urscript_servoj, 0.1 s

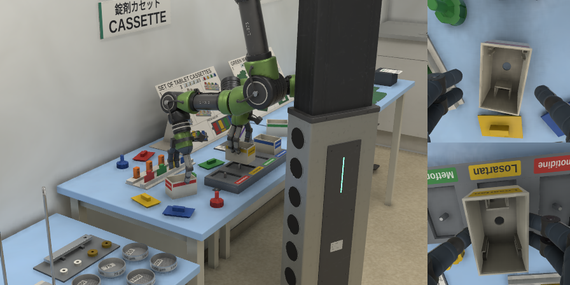R joints -63 3 83 -34 -107 -60, 299 69 112, 1 0 -100, -49 87 0, 53, tips 0 -34 145, 12 36 147, -12 36 147. L joints 29 -22 102 -14 -107 -28, 249 330 83, 18 1 -98, -98 -2 -18, 82, tips 0 50 146, 12 -49 147, -12 -49 147. Torso joints 829. Base. Camera -1414 1069 860, 83 -43 -35, -46 -89 0
servoj([-1.0927, 0.0481, 1.4464, -0.6021, -1.8666, -1.0539]) # right
rq_move(148) # right
set_thumb([0.000, -0.034, 0.145]) # right
set_index([0.012, 0.036, 0.147]) # right
set_middle([-0.012, 0.036, 0.147]) # right
servoj([0.5006, -0.3840, 1.7880, -0.2424, -1.8640, -0.4920]) # left
rq_move(89) # left
set_thumb([0.000, 0.050, 0.146]) # left
set_index([0.012, -0.049, 0.147]) # left
set_middle([-0.012, -0.049, 0.147]) # left
set_torso([0.829])
set_base([0.000, 0.000, 0.0000])

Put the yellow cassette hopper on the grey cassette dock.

servoj([-1.0965, 0.0570, 1.4167, -0.5948, -1.8561, -1.0433]) # right
rq_move(178) # right
set_thumb([0.000, -0.022, 0.142]) # right
set_index([0.012, 0.025, 0.145]) # right
set_middle([-0.012, 0.025, 0.145]) # right
set_base([0.000, 0.000, 0.0002])
